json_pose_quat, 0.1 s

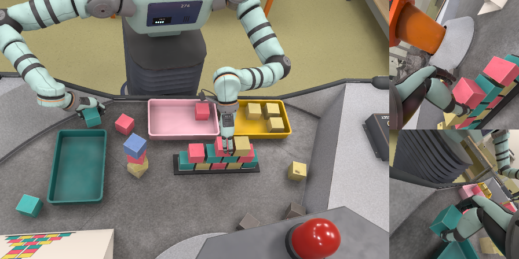R 358 -334 77, 0 0 -100, -20 98 0, 45, tips 13 10 104, 18 68 105, 3 68 105. L 600 80 172, 4 20 -98, -98 19 0, 62, tips 12 -2 104, 18 -76 106, 3 -77 106. Base. Camera 1037 -256 1031, -49 24 -84, 25 96 13
{"right": {"position": [0.358, -0.334, 0.077], "rotation": [0.001, 0.102, -0.995, 0.000], "gripper": 0.045, "thumb": [0.013, 0.010, 0.104], "index": [0.018, 0.068, 0.105], "middle": [0.003, 0.068, 0.105]}, "left": {"position": [0.600, 0.080, 0.172], "rotation": [0.080, -0.633, 0.767, 0.066], "gripper": 0.062, "thumb": [0.012, -0.002, 0.104], "index": [0.018, -0.076, 0.106], "middle": [0.003, -0.077, 0.106]}, "base": [0.000, 0.000, 0.000]}

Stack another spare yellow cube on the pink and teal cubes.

{"right": {"position": [0.376, -0.301, 0.117], "rotation": [0.001, 0.089, -0.996, 0.000], "gripper": 0.031, "thumb": [0.014, 0.019, 0.104], "index": [0.018, 0.062, 0.105], "middle": [0.004, 0.065, 0.105]}, "left": {"position": [0.583, 0.101, 0.191], "rotation": [0.076, -0.585, 0.805, 0.056], "gripper": 0.053, "thumb": [0.013, -0.011, 0.104], "index": [0.018, -0.072, 0.106], "middle": [0.003, -0.074, 0.105]}}
